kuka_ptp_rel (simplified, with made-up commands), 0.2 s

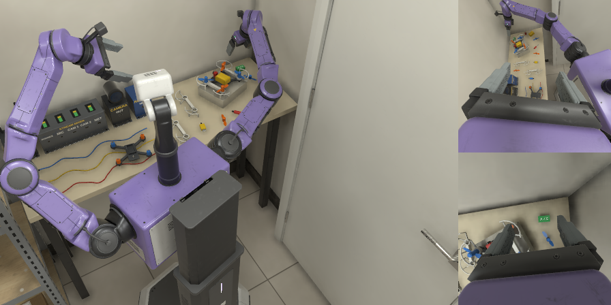R joints 120 82 81 54 56 102 -49, 476 -737 139, 42 -9 -90, -22 -98 0, 88. L joints 146 24 98 74 130 93 -74, 306 -63 512, -6 -78 -63, -86 36 -37, 94. Torso joints 627. Base. Camera -637 470 1318, 46 -48 -75, -71 -71 2

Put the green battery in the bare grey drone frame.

R: PTP_REL {A1 -3.25, A2 -0.23, A3 -1.02, A4 -2.03, A5 4.13, A6 -4.59, A7 1.57}
L: PTP_REL {A1 0.05, A2 0.05, A3 0.03, A4 0.08, A5 0.01, A6 -0.03, A7 0.07}
